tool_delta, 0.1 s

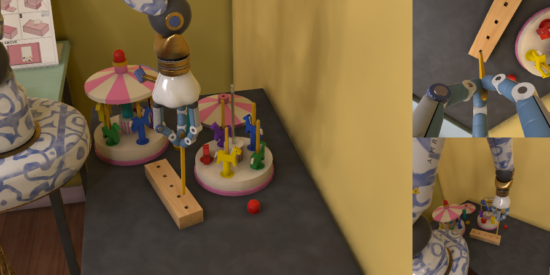R -75 553 846, 0 100 -1, 92 0 39, 1, tips 0 -6 145, 9 4 146, -9 3 146. Base. Camera 759, -2 55 84, 100 4 0

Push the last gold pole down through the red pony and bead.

R527521477499500508499t500505498i489496495m510496495 B500500500
